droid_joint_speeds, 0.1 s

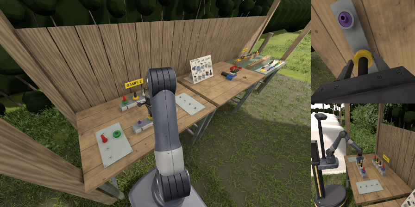R joints 21 42 85 0 53 -107, 498 -171 941, 0 0 -100, 100 -8 0, 63. Torso joints 546. Base. Camera 11 107 1579, 62 -41 -67, -55 -84 0

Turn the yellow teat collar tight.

[0.00, 0.01, 0.00, 0.00, 0.00, -0.06, 0.43, 0.000, 0.000, 0.000, 0.00]
